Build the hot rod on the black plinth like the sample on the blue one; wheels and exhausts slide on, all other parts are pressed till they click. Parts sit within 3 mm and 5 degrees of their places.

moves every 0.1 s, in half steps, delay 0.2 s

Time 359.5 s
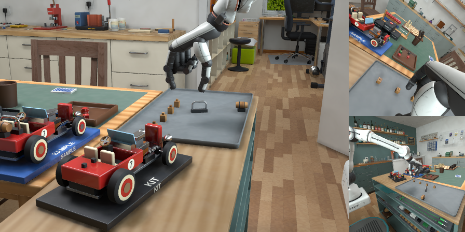C518 R509566538500600501405500530045t521520676i521612678m509562605r486557594l470556585e600467457

R535520596500458500500
R531524579500464500500
R524526559501472498500
R515520538501482498500
R509512521500490500500
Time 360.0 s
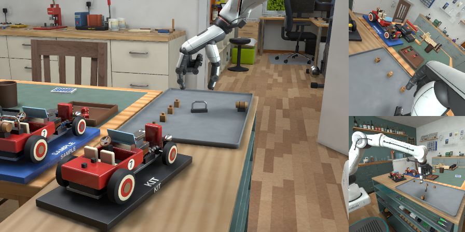C518 R517571561500600500400500494045t521520676i521612678m509562605r486557594l470556585e595481478

R505504509
hold
hold
hold
hold
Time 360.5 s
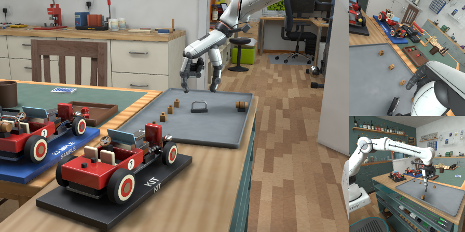C518 R520575567500600500401500485045t521520676i521612678m509562605r486557594l470556585e594488486

hold
R500496496
hold
R500498496
hold
hold
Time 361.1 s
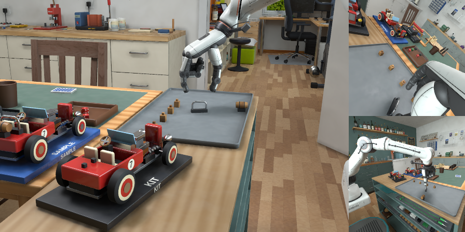C518 R519574567500600500401500485045t521520676i521612678m509562605r486557594l470556585e594487485

R503508497502500501500
R504520495
R502530494
R501532498
R501536498
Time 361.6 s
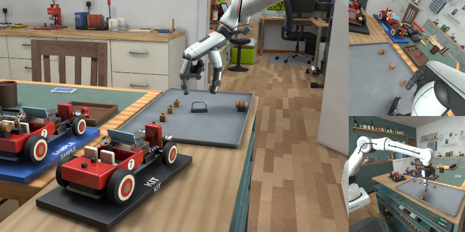C518 R520578567500600501401500485045t521520676i521612678m509562605r486557594l470556585e594487485

R503532499
R501526498
R501520498
R501512498
R501506496
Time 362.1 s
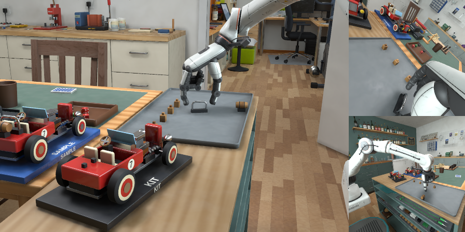C518 R520587567500600501401500485045t521520676i521612678m509562605r486557594l470556585e593490487

hold
hold
hold
Rt500506500i500495500
hold
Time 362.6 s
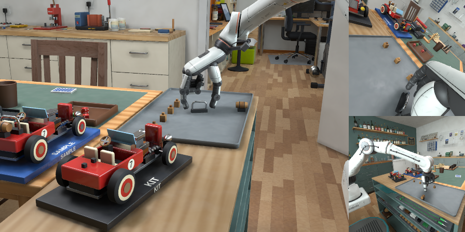C518 R520589567500600501401500485045t521520676i521612678m509562605r486557594l470556585e593490487

Rt500506500i500495500
Rt500504500i500495500
Rt500504500
Rt500504500i500496500
Rt500504500i500496500
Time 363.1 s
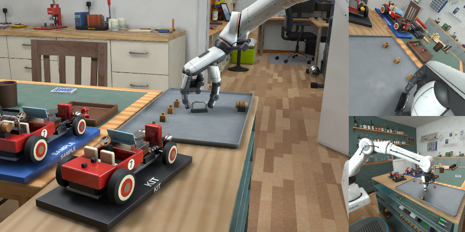C518 R520588567500600501401500485034t521528676i522605678m509562605r486557594l470556585e593490487

Rt500504500i500496500
Rt500499500i499500500
Rt500504499i500496499m500500499r500500499l500500499
Rt501509498i501491498m500500496r500500496l501500496
Rt501514498i502487498m500499495
R501496498m500500495r500500496l501501496
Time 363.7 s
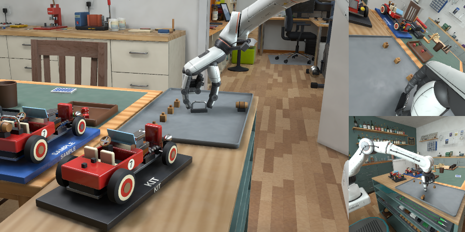C518 R520588567500600501401500485029t521531676i521602678m509562605r486557593l470556584e593490487

R501490498i501487498m500500495r500500496l501501496
R501482498m500500496r500500496
R503476499m500500496r500501496l500501497
R503472499t501513497m500500496r499501496l500501497
R501470498m500500496r499501496l500501497
